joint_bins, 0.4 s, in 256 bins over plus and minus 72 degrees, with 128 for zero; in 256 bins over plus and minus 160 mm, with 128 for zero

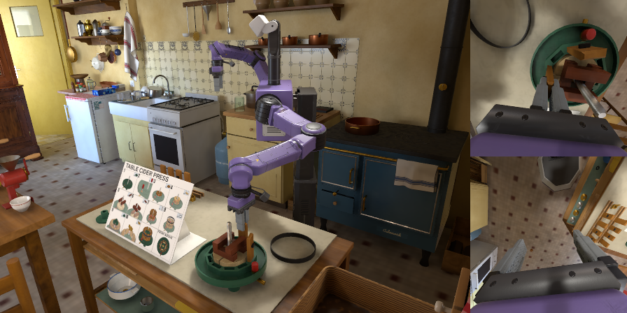R joints 152 54 64 115 -5 -125 100, 370 -206 486, 0 0 -100, 0 100 0, 94. L joints 102 135 73 97 -69 -99 -37, 138 691 150, 0 0 -100, 52 86 0, 11. Torso joints 808. Base. Camera -3 1705 794, 14 -93 -35, -99 -14 -4

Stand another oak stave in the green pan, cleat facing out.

128 128 128 128 128 128 128 255 128 128 128 127 129 128 127 59 128 128 128 128
